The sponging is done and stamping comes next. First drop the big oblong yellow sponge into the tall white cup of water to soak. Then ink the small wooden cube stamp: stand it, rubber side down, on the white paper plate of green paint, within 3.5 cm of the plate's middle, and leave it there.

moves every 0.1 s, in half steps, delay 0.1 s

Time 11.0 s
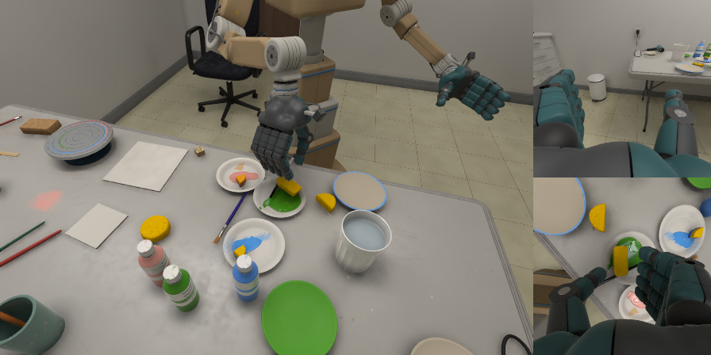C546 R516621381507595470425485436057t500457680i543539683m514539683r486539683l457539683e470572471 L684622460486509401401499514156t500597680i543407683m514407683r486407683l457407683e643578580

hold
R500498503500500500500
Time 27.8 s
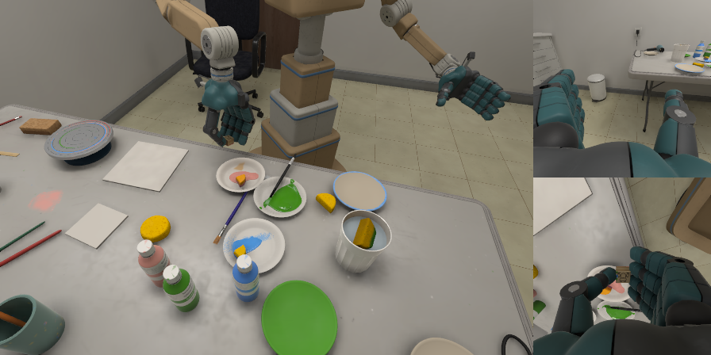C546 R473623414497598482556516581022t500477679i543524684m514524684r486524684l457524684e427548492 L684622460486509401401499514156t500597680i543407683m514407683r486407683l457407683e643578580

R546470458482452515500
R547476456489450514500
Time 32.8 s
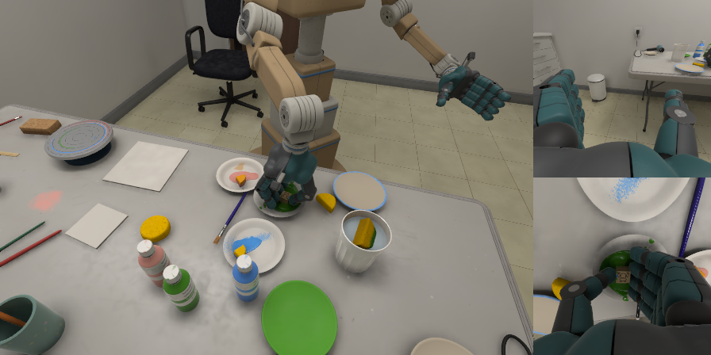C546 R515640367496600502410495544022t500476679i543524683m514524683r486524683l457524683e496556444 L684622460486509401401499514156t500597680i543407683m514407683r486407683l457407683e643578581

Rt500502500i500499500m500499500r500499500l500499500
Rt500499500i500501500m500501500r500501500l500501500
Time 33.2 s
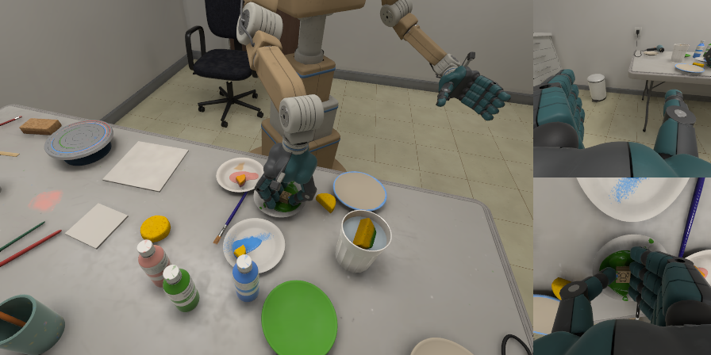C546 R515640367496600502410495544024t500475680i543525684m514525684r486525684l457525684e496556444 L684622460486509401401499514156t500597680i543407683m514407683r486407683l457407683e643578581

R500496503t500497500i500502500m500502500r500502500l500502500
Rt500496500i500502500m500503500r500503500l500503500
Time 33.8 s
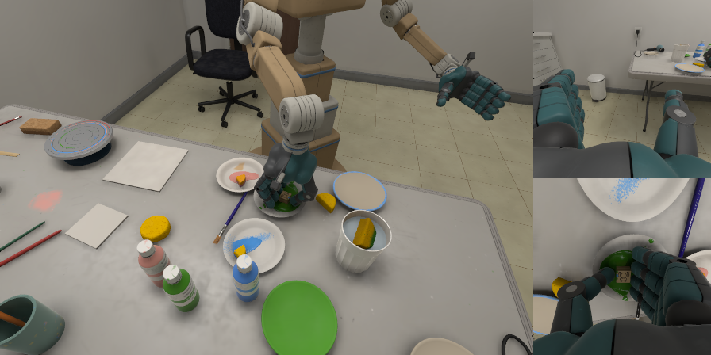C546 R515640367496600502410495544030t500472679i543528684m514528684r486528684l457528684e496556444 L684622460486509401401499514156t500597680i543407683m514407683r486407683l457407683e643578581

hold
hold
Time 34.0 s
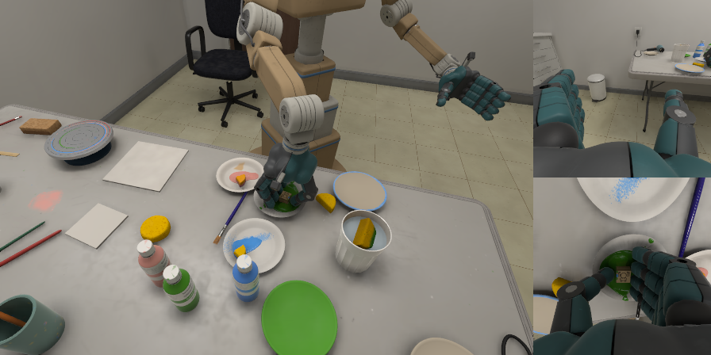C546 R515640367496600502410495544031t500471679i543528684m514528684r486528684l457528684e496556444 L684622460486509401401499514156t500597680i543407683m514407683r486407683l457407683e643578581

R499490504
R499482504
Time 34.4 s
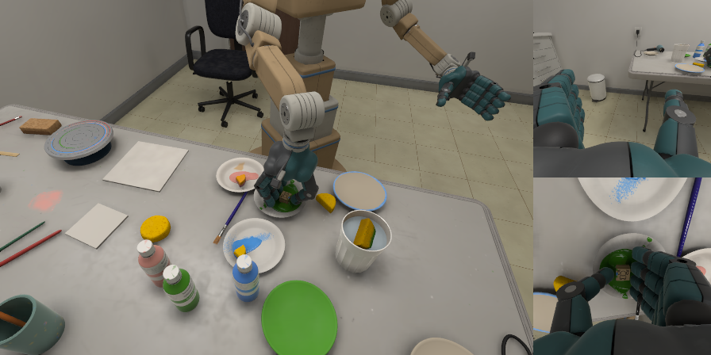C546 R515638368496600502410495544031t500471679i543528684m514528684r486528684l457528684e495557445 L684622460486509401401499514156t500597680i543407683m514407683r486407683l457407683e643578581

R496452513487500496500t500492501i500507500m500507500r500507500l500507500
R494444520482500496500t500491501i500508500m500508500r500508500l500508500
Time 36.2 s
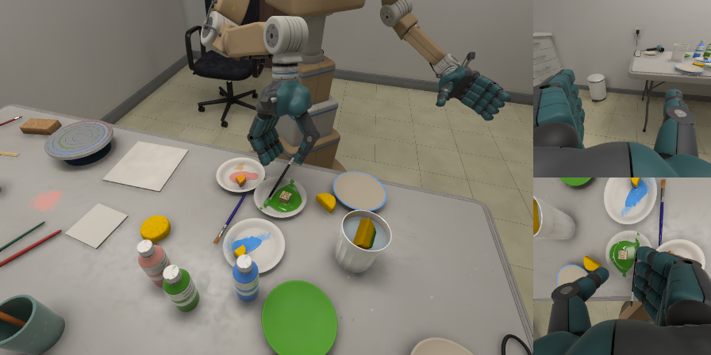C546 R513610378504594467411518541049t500461680i543536684m514536684r486536684l457536684e466568467 L684622460486509401401499514156t500597680i543407683m514407683r486407683l457407683e643578580

hold
hold
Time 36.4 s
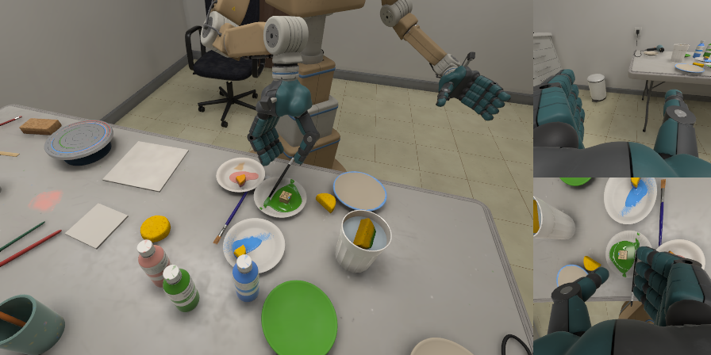C546 R513610378504594467411518541049t500461680i543536684m514536684r486536684l457536684e466568467 L684622460486509401401499514156t500597680i543407683m514407683r486407683l457407683e643578580

hold
hold
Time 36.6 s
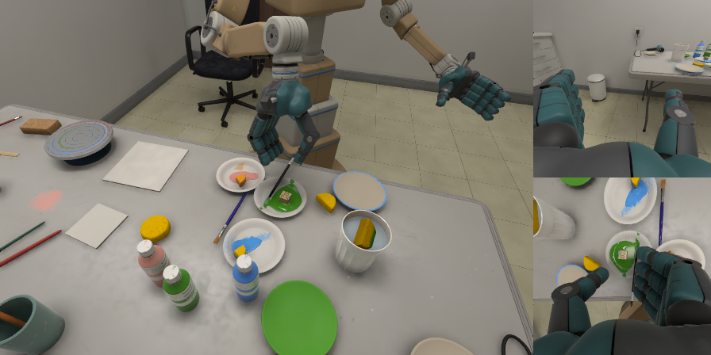C546 R513610378504594467411518541049t500461680i543536684m514536684r486536684l457536684e466568467 L684622460486509401401499514156t500597680i543407683m514407683r486407683l457407683e643578580

hold
hold
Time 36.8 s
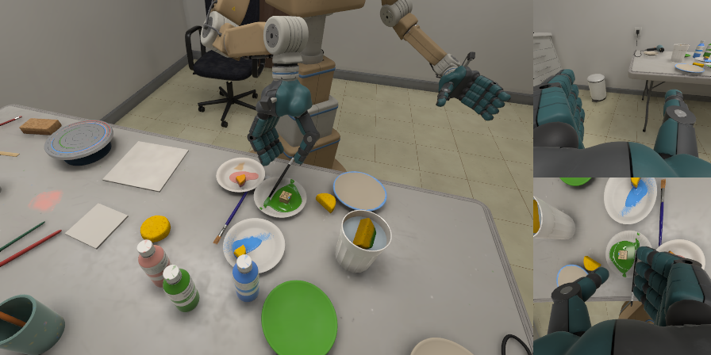C546 R513610378504594467411518541049t500461680i543536684m514536684r486536684l457536684e466568467 L684622460486509401401499514156t500597680i543407683m514407683r486407683l457407683e643578580

done
